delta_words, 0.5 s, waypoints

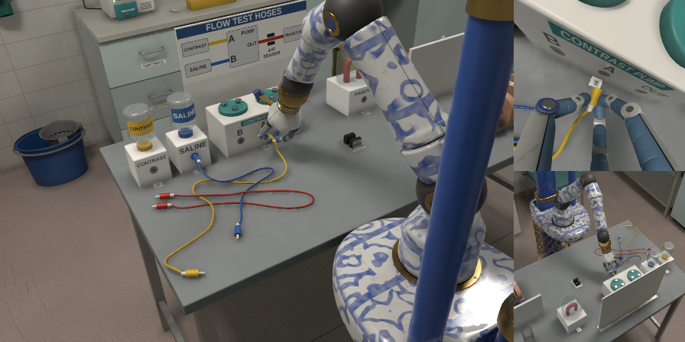R 12 668 1127, -21 86 46, 91 0 42, 6, tips 0 -23 145, 8 0 147, -2 2 146. Base. Camera 720, -4 57 82, 100 6 0

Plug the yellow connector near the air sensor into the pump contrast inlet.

R left 10 away 18 tipaway 0 open 18t500521490i468485473m527484476 B500500500
